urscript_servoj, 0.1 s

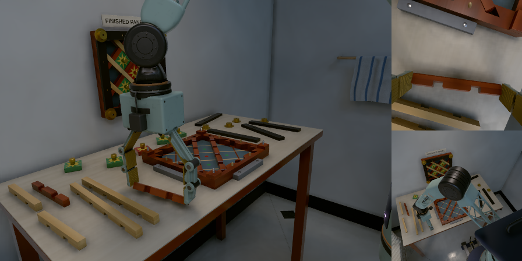R joints -43 39 110 -2 31 -56, 563 488 26, 1 -2 -100, -98 -18 -1, 161. Torso joints 23. Base. Camera 92 876 359, 64 -71 -29, -75 -66 -3
servoj([-0.7497, 0.6849, 1.9222, -0.0381, 0.5383, -0.9692])
rq_move(22)
set_torso([0.023])
set_base([0.000, 0.000, 0.0000])

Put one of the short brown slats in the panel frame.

servoj([-0.6903, 0.6703, 1.9666, 0.2329, 0.4684, -1.3243])
rq_move(36)
set_base([0.000, 0.000, 0.0001])
